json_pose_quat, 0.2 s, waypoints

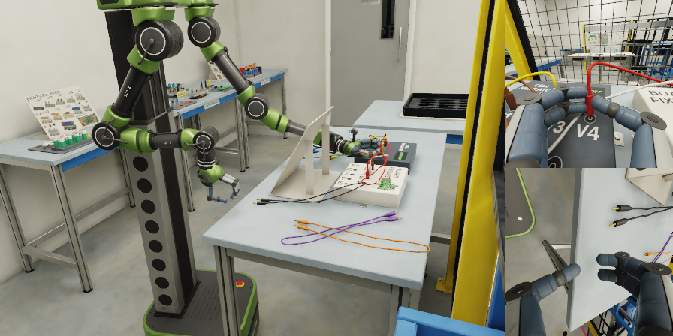R 256 -219 896, 54 0 -84, 84 -1 54, 21, tips 0 -20 130, 12 18 131, -12 18 130. L 799 181 947, 100 -6 -3, -6 -99 -13, 4, tips 0 11 127, 12 -10 130, -12 -9 130. Base. Camera 629 -1438 1505, -21 91 -36, 98 20 -7
{"right": {"position": [0.256, -0.219, 0.896], "rotation": [0.201, 0.681, 0.675, 0.200], "gripper": 0.021, "thumb": [0.000, -0.020, 0.130], "index": [0.012, 0.018, 0.131], "middle": [-0.012, 0.018, 0.130]}, "left": {"position": [0.799, 0.181, 0.947], "rotation": [0.025, -0.713, 0.065, -0.698], "gripper": 0.004, "thumb": [0.000, 0.011, 0.127], "index": [0.012, -0.010, 0.130], "middle": [-0.012, -0.009, 0.130]}, "base": [0.000, 0.000, 0.000]}

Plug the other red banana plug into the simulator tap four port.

{"right": {"gripper": 0.022, "middle": [-0.012, 0.019, 0.130]}, "left": {"position": [0.799, 0.182, 0.946], "rotation": [0.025, -0.721, 0.066, -0.689], "gripper": 0.000, "thumb": [0.000, 0.001, 0.120], "index": [0.012, 0.000, 0.124], "middle": [-0.012, 0.001, 0.124]}, "base": [0.000, 0.000, 0.002]}
